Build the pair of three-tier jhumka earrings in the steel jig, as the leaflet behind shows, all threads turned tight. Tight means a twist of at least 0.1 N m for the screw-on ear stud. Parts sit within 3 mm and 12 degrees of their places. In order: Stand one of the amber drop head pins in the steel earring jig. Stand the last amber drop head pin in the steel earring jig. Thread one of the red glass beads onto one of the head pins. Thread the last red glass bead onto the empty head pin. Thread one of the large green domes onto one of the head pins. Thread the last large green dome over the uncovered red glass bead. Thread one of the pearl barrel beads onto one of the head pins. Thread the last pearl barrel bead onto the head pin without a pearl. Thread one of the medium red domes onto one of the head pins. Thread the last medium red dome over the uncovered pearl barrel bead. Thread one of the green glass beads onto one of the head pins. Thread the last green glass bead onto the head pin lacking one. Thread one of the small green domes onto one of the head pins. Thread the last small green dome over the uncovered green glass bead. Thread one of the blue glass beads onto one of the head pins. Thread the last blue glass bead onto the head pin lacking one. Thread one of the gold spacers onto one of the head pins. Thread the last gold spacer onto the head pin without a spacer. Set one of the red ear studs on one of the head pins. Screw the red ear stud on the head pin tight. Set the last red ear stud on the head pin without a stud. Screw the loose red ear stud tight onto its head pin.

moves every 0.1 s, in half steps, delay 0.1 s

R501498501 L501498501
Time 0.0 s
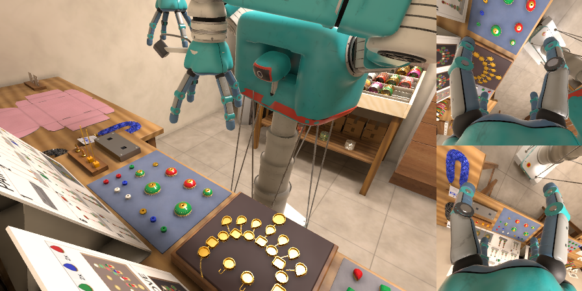C532 R467531444500600500556500417126t500427623i572500623m500572623r428500623e472463515 L496548362500600499443501582126t500573623i573500623m500427623r427500623e565505340

R503498500
R507498498497498497500
R512498492494498492500
R519500488491496486500e495504503 L501496501
R526500483486494482500e496504504
R534496477482494478500e491506508
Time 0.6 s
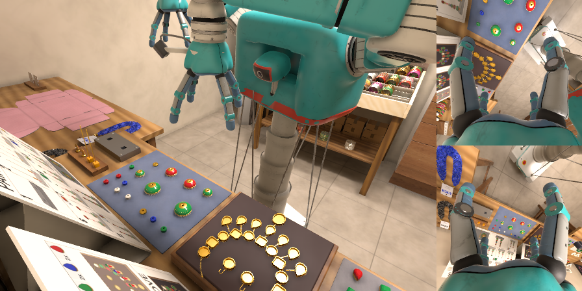C532 R469531442506600496557493418126t500427623i572500623m500572623r428500623e471464516 L496548362500600499443501582126t500573623i573500623m500427623r427500623e565506340

R539492471477494474500e486510509
R542488465473494470500e485512511
R543482461467496468500e484516512
R544472456463498467500e484516515
R538462454460502464500e481518515
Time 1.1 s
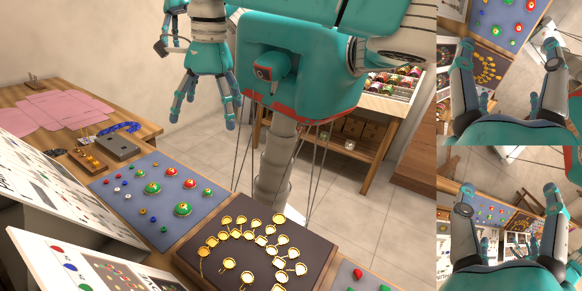C532 R480529433530592475556461427126t500427623i572500623m500572623r428500623e468466518 L496548362500600499443501582126t500573623i573500623m500427623r427500623e565505340

R531452450455506463500e480520517
R520444448453512466500e478522518
R507436447451518467500e480524520
R489430450451524467500e479524521
R468432455453532469500e479526521
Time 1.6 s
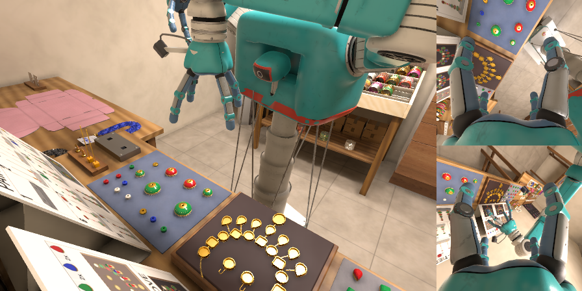C532 R487515418551560438532420449126t500427623i572500623m500572623r428500623e463472522 L496548362500600499443501582126t500573623i573500623m500427623r427500623e565506340

R447436461459540471500e479526524
R427446470466546472500e480530525
R411458480473552476500e482530527
R396478493483558477500e482530529
R391498508493558478500e482530529
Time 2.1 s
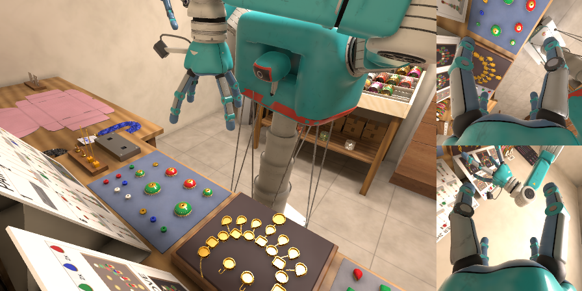C532 R470500407530521407494403476126t500427623i572500623m500572623r428500623e458478529 L496548362500600499443501582126t500573623i573500623m500427623r427500623e565506340

R389522522505558480500e485530529
R392544537516558479500e488530532
R391558556526556483500e489532536
R384556579534552492500e491534543
R378548600540550501500e494534548
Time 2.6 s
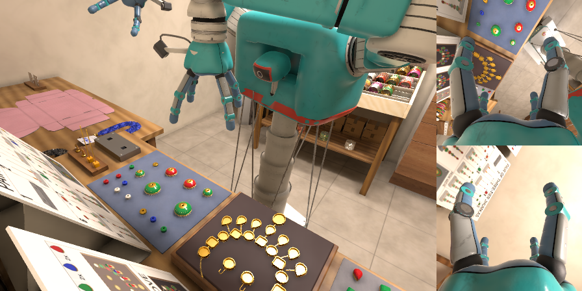C532 R439508414482527405466408480126t500427623i572500623m500572623r428500623e454486537 L496548362500600499443501582126t500573623i573500623m500427623r427500623e565506340

R385544620544544505500e500532551
R403544630547536502500e504530552
R424546636548530494500e509526551
R446544642549524490500e511522548
R467542642550516486500e514520547
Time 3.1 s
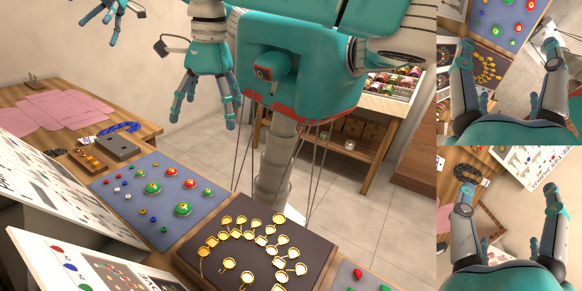C532 R410523447452560437454421460126t500427623i572500623m500572623r428500623e455495551 L496548362500600499443501582126t500573623i573500623m500427623r427500623e565506340

R487538638547510480500e515518543
R503532632544504478500e518516540
R514524622541500475500e519512536
R523518612537496474500e517510532
R531512603531492474500e519506530
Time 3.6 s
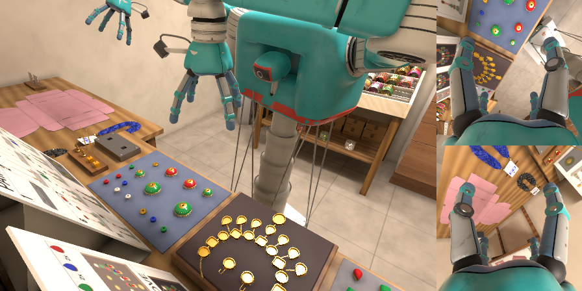C532 R407534485462588472439454436126t500427623i572500623m500572623r428500623e459499564 L496548362500600499443501582126t500573623i573500623m500427623r427500623e565506340

R534506594527490473500e519506527
R536500583523490475500e517506523
R535498572520490478500e514506520
R532494561516490479500
R530494551512492481500
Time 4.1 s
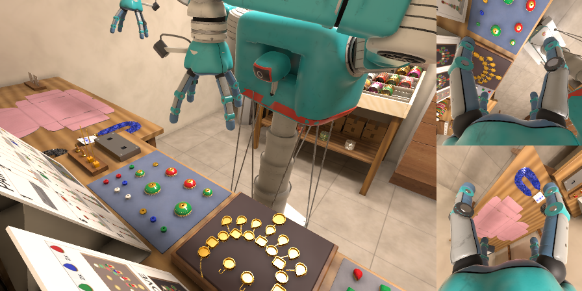C532 R416536510486599492438485423126t500427623i572500623m500572623r428500623e465501571 L496548362500600499443501582126t500573623i573500623m500427623r427500623e565505340

R525492541510492485500
R520492531506494490500
R514494520504496493500
R508496512
R504498504501498499500
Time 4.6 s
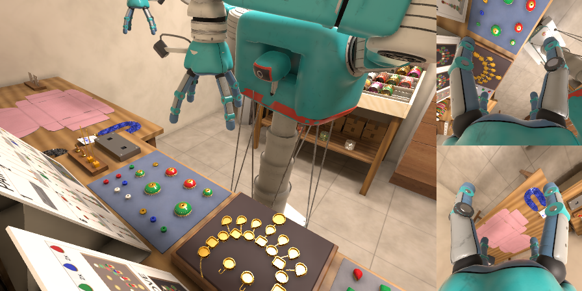C532 R423535520499600499442499418126t500427623i572500623m500572623r428500623e467501574 L496548362500600499443501582126t500573623i573500623m500427623r427500623e565505340

hold
hold
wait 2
R501496501
R501494501
hold
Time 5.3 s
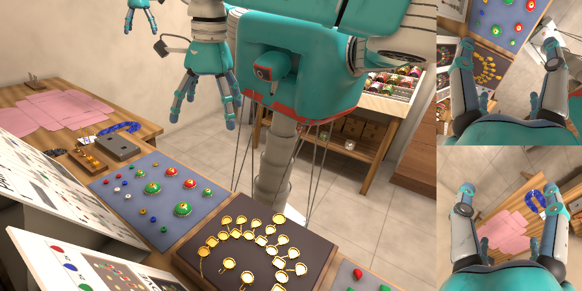C532 R423535520500600500443500418126t500427623i572500623m500572623r428500623e467501574 L496548362500600499443501582126t500573623i573500623m500427623r427500623e565505340

hold
hold
B500500503
B501500511
B502500524
L503498500 B503501537
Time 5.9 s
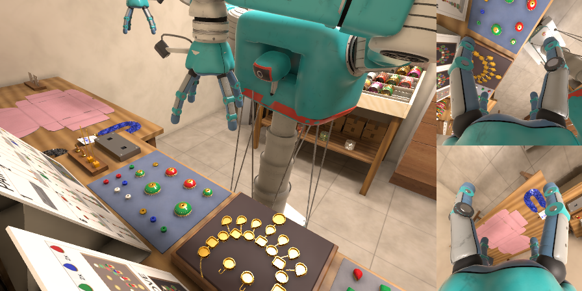C532 R422534518500600500444500417126t500427623i572500623m500572623r428500623e466501574 L498548361500600499442501581126t500573623i573500623m500427623r427500623e566505340

R501498499 L504498498 B504502547
R500498497 B504503555
R500498497 B505504562
B506506567
L501498499 B506509569
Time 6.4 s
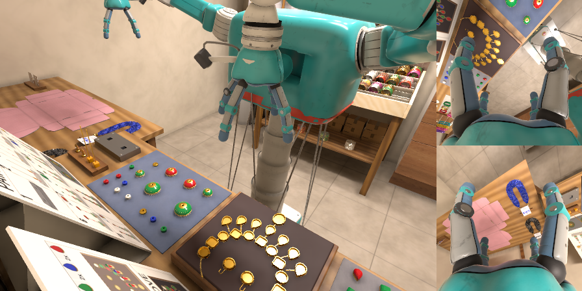C532 R412534486500600500463500407126t500427623i572500623m500572623r428500623e446501552 L519547349500600499426501568126t500573623i573500623m500427623r427500623e588505342

B506511569
R500498500 B507513567
B506516566
R501498499 L501498499 B506518562
B506520561
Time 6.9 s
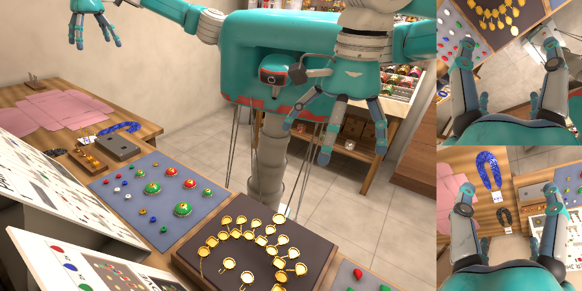C532 R409534441500600500490500400126t500427623i572500623m500572623r428500623e423501514 L551548338500600500410500545126t500573623i573500623m500427623r427500623e618505351

B506523552
B506525545
R500498503 B506527537
B506528529
R500498503 B506529519
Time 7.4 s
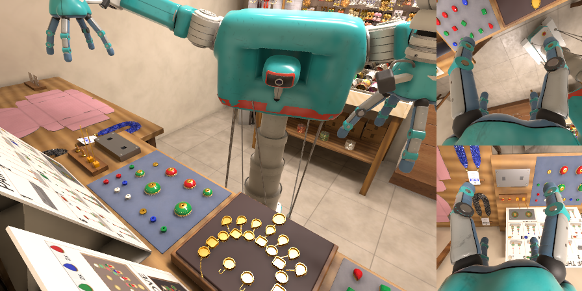C532 R414534411500600500509500400126t500427623i572500623m500572623r428500623e413501482 L573548337500600500404500526126t500573623i573500623m500427623r427500623e638505364

L499496501 B505530507
hold
R499496507
L500498503
hold
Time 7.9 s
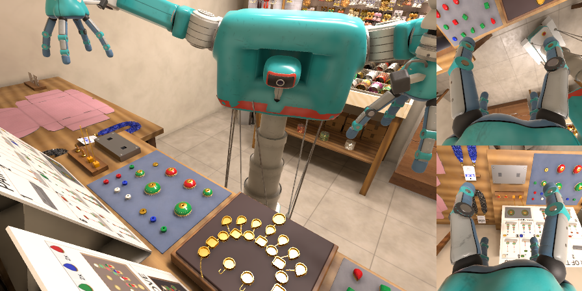C532 R415534407500600500512500401126t500427623i572500623m500572623r428500623e412501477 L575547337500600500403501524126t500573623i573500623m500427623r427500623e641505366

hold
hold
hold
hold
R501498501
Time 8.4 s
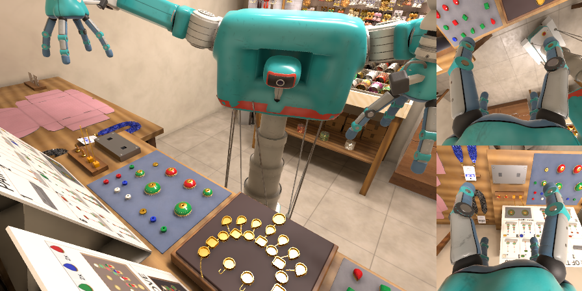C532 R415534407500600500512500401126t500427623i572500623m500572623r428500623e412501477 L575548337500600500403501524126t500573623i573500623m500427623r427500623e641505366

B500500500
R500504503e499510499 L501504501e500512497
R502516504e497526495 L504514504e501532496
R499532501e497544497 L497532500e497550492
R497544497e497552497 L496546496e497560492
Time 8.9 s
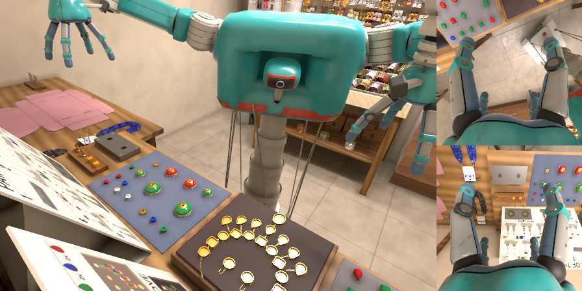C532 R415537408500600500512500401126t500427623i572500623m500572623r428500623e412504477 L576551338500600500403500524126t500573623i573500623m500427623r427500623e642509366

R500552503e496556499 L499552501e500566492
R503546505500500500500e496552499 L502548507500500500500e501560493
R501540501e497546495 L503542503e503552494
R500534497e498542496 L501534499e501546496
R500536500e498544496 L501536501e501548496
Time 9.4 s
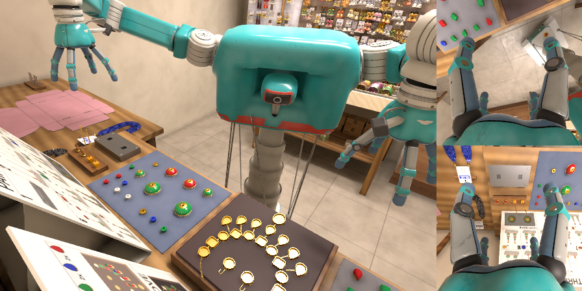C532 R415551407500600500512500401126t500427623i572500623m500572623r428500623e411518476 L575564337501600500403500524126t500573623i573500623m500427623r427500623e641525364

R500538503e499546499 L502536504e500550494
R500542503e499548499 L500540503e501554493
R501540501e497550497 L500542500e501556493
R501532501e497546497 L501532501e500550494
R500518503e498540496 L500516503e500538494
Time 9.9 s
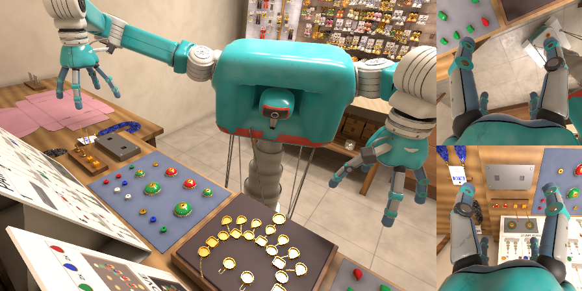C532 R415562407500600500512500401126t500427623i572500623m500572623r428500623e411530476 L575575337501600500403501524126t500573623i573500623m500427623r427500623e641539362

Re498524496 L500502503e498520496
hold
hold
hold
hold
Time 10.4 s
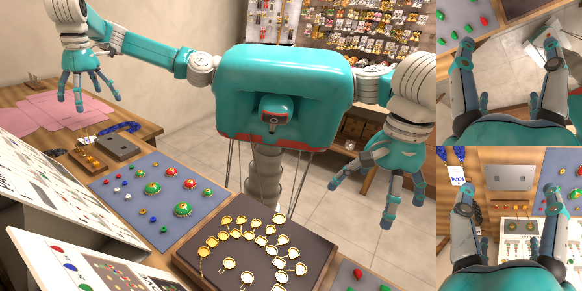C532 R415563407500600500511500401126t500427623i572500623m500572623r428500623e410536475 L575577337501600500403501524126t500573623i573500623m500427623r427500623e641543361

R514496499499500501500t500506500i494500500m500494500r506500500
R530492497t500512500i488500500m500488500r512500500
R535492497500502500500t500511500i489500500m500489500r511500500
R531496495t500509499i490500499m500490499r510500499
R518500498t500506500i490500500m500489500r510500500
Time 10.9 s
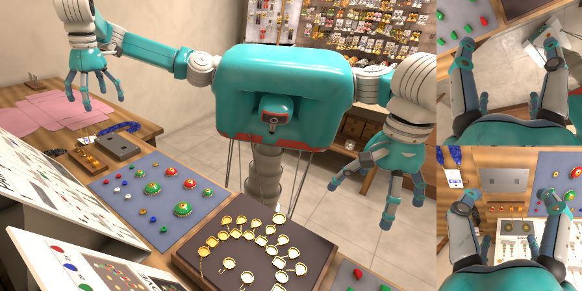C532 R421563406500600500510500401109t500439623i561500624m500561624r439500624e410536473 L575577337501600500403501524126t500573623i573500623m500427623r427500623e641544361

R507504501t500506500i489500500m500489500r511500500
Rt500505500i488500500m500488500r512500500
Rt500506500i489500500m500489500r511500500
Rt500507500i489500500m500489500r511500500
Rt500508500i488500500m500488500r512500500
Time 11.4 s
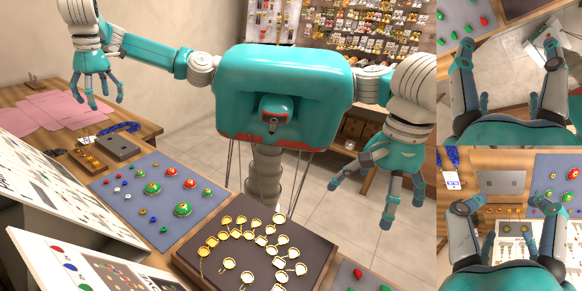C532 R422563406500600500510500401084t500448623i546500623m500545623r454500623e410536472 L575577337501600500403501524126t500573623i573500623m500427623r427500623e641544361

Rt500509500i488500500m500488500r512500500
Rt500509500i488500500m500488500r512500500
R501498501t500511500i488500500m500487500r512500500
Rt500512500i487500500m500487500r513500500
Rt500512500i488500500m500488500r512500500
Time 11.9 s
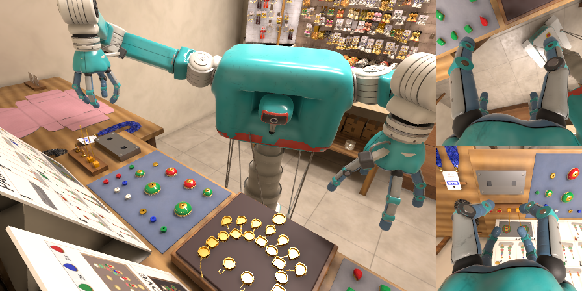C532 R422563406500600500510500401053t500462623i529500624m500528624r471500624e410536472 L575577337501600500403501524126t500573623i573500623m500427623r427500623e641544361

Rt500512500i494500500m500494500r506500500
Rt500513500i495500500m500496500r505500500
Rt500502499i495500498m500495498r505500498
Rt500510496i482500492m500483492r518500492
R499498499t500504500i499500500m500499500r501500500
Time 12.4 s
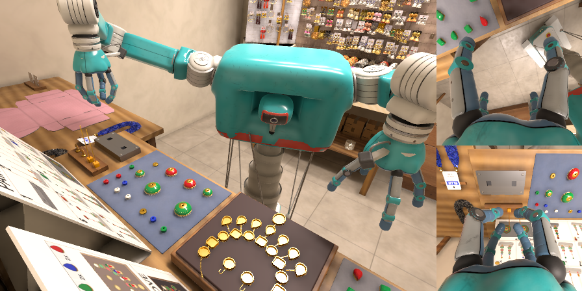C532 R422564406500600500510500401028t500477623i518500623m500518623r482500623e410537472 L575577337501600500403501524126t500573623i573500623m500427623r427500623e641544361

R486504485t500510497i489500495m500489495r511500495
R473510468t500517491i481500487m500481487r519500487
R459528447t500499501i506500502m500506502r494500502
R451548438499502501500i512500505r488500505
R465582458m500511505e498518482
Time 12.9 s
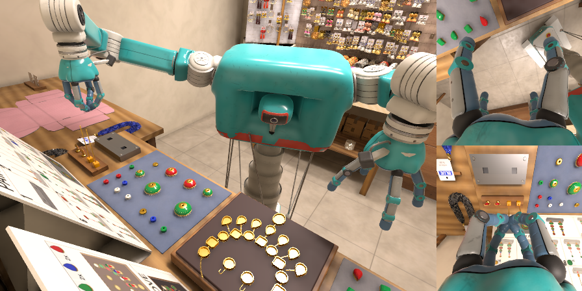C532 R415568397500600500510500401008t500488620i509500619m500510619r491500619e409540466 L575577337501600500403501524126t500573623i573500623m500427623r427500623e641544361

R485606484
R499594501
R500570503
R501538501
R501516501
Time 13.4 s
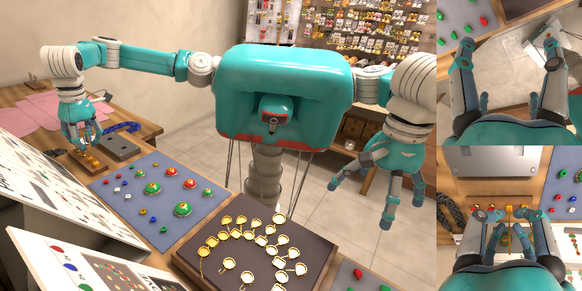C532 R412591393499600500510500400023t500482623i518500623m500518623r482500623e408546465 L575577337501600500403501524126t500573623i573500623m500427623r427500623e641544361

hold
R500500503
hold
hold
hold
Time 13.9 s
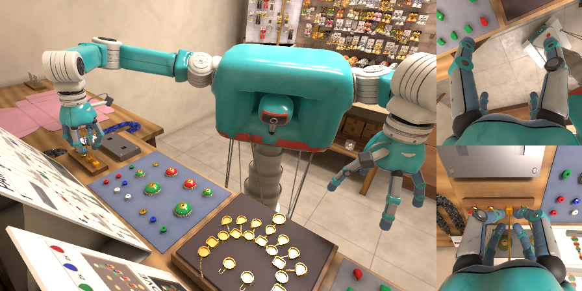C532 R412593393499600500510500400023t500482623i518500623m500518623r482500623e408546466 L575577337501600500403501524126t500573623i573500623m500427623r427500623e641544361

R500504503t500505500i496500500m500496500r504500500
R500510503501500499500
R500512503i496500500m500495500r504500500
R501508501t500505500i495500500m500495500r505500500
R501502501t500504500m500495500
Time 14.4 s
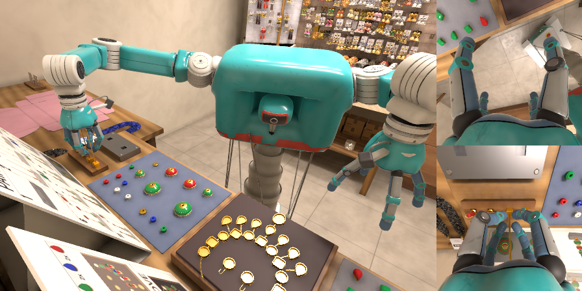C532 R412595394500600500510500400015t500486623i515500623m500514623r485500623e408547466 L575577337501600500403501524126t500573623i573500623m500427623r427500623e641544361

Rt500504500i495500500m500495500r505500500
Rt500505500i495500500m500495500r505500500
Ri495500500m500495500r505500500
Rt500505500i495500500m500495500r505500500
Rt500505500i494500500m500494500r506500500
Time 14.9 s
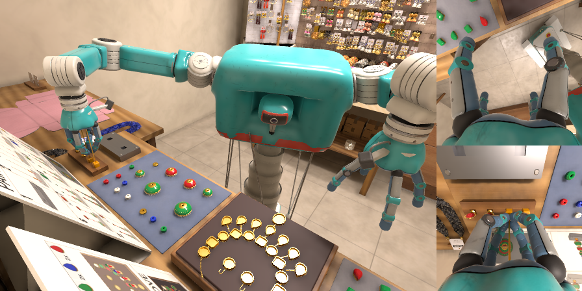C532 R412596393500600500510500400003t500492623i509500624m500508624r491500624e408547466 L575577337501600500403501524126t500573623i573500623m500427623r427500623e641544361

Rt500504499i495500499m500498499r505500499
Rt500504497i493500496m500493496r506500496
Rt500508494i486500491m500485490r512500492
Rt500512491i481500487m500479486r518500487
Rt500508495i488500492m500485491r512500492
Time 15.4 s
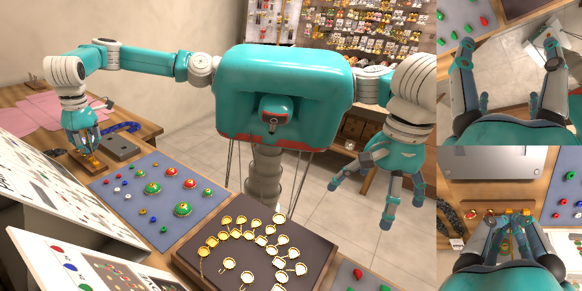C532 R412596393500600500510500400000t500495623i506500623m500506623r495500623e408547466 L575577337501600500403501524126t500573623i573500623m500427623r427500623e641544361

hold
Rr511500493
hold
hold
R500478503
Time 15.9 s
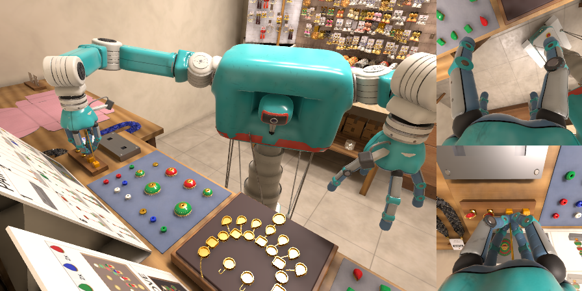C532 R412596393500600500510500400000t500495622i506500623m500506623r495500622e408547466 L575577337501600500403501524126t500573623i573500623m500427623r427500623e641544361

R501462511
R506462548
R508472587
R511484614
R512496618t500508495m500484490
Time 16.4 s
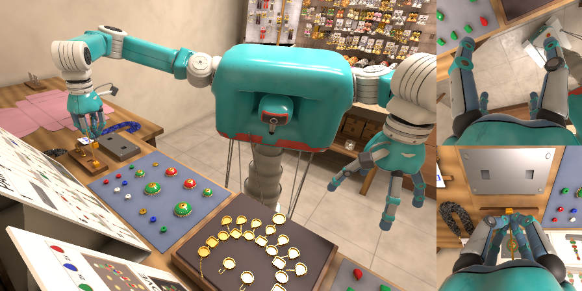C532 R413589406500600500510500400000t500495622i506500623m500506623r495500622e409539476 L575577337501600500403501524126t500573623i573500623m500427623r427500623e641544361

R511508590t500509494i486500491m500482488r513500491
R506514551t500510493i484500489m500480486r515500490
R500514521t500509494i486500491m500482488r513500492
R499508507t500507496i489500493m500485491r510500494
hold
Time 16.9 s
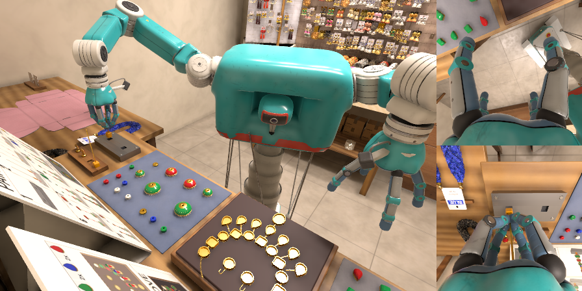C532 R415592423500600500510500400000t500495622i506500623m500506623r495500622e420522494 L575577337501600500403501524126t500573623i573500623m500427623r427500623e641544361

hold
hold
hold
hold
R501498501
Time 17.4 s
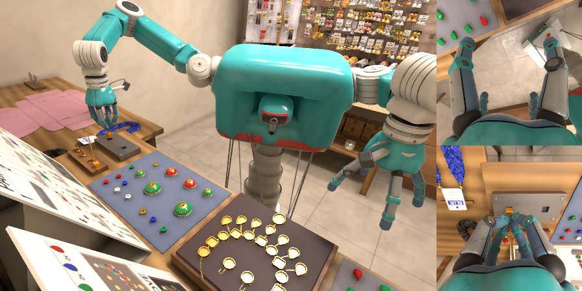C532 R415592423500600500510500400000t500495622i506500623m500506623r495500622e420522493 L575577337501600500403501524126t500573623i573500623m500427623r427500623e641544361

hold
hold
hold
R500502500
R499504499
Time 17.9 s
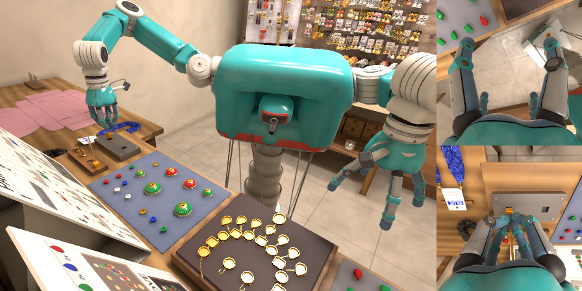C532 R415592423500600500510500400000t500495622i506500623m500506623r495500622e420522493 L575577337501600500403501524126t500573623i573500623m500427623r427500623e641544361

R499506501
R499508501
R501508501
R501508501
R501506501
